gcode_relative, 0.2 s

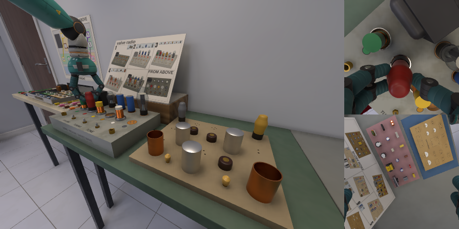R 297 -365 334, 0 1 -100, 0 100 1, 126, tips 0 -75 146, 12 74 147, -12 74 147. L 250 666 100, -1 0 -100, 94 -35 -1, 24, tips 0 20 144, 12 -22 146, -12 -21 146. Base. Head 49 23. Camera 169 70 235, 61 69 -39, 75 -66 0

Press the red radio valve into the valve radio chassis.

T2 G91 G1 X0.0 Y0.0 Z0.0 A0.0 B0.0 C0.0 S10.5
T2 M100 (thumb) 0.0 26.6 14.1
T2 M100 (index) 0.0 -21.9 8.9
T2 M100 (middle) 0.0 -21.1 8.5
